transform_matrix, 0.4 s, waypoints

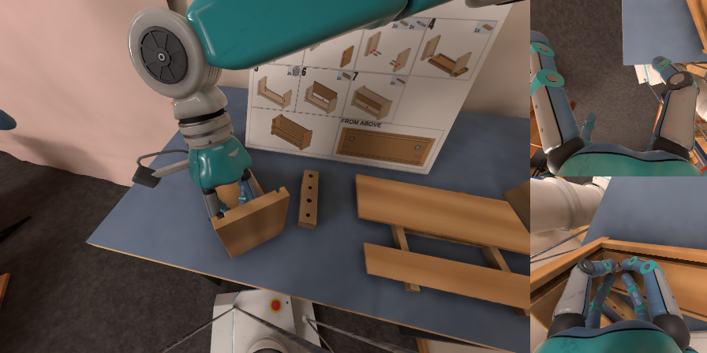R 285 27 45, -37 -15 -92, 86 -43 -27, 17, tips 0 -15 123, 15 0 124, 0 15 123, -15 0 124. L 300 301 206, 2 0 -100, 42 -91 1, 112, tips 0 63 123, 96 0 109, 0 -63 124, -95 0 109. Base. Head -5 52. Camera 151 -7 309, 61 -5 -79, -9 -100 0
right matrix: 0.356 0.860 -0.366 0.285 0.889 -0.432 -0.151 0.027 -0.288 -0.272 -0.918 0.045; gripper: 0.017; thumb: 0.000 -0.015 0.123; index: 0.015 0.000 0.124; middle: 0.000 0.015 0.123; ring: -0.015 0.000 0.124
left matrix: 0.908 0.418 0.019 0.300 0.418 -0.908 -0.002 0.301 0.017 0.010 -1.000 0.206; gripper: 0.112; thumb: 0.000 0.063 0.123; index: 0.096 0.000 0.109; middle: 0.000 -0.063 0.124; ring: -0.095 0.000 0.109
base: 0.000 0.000 0.000
head: -0.089 0.907

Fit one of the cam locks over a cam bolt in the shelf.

right matrix: 0.356 0.860 -0.366 0.306 0.889 -0.432 -0.151 0.035 -0.288 -0.271 -0.918 0.080; index: 0.016 0.000 0.123; ring: -0.015 0.000 0.123
left matrix: 0.908 0.419 0.018 0.300 0.419 -0.908 0.000 0.301 0.016 0.008 -1.000 0.206; gripper: 0.113; middle: 0.000 -0.064 0.124; ring: -0.097 0.000 0.108
head: -0.091 0.908
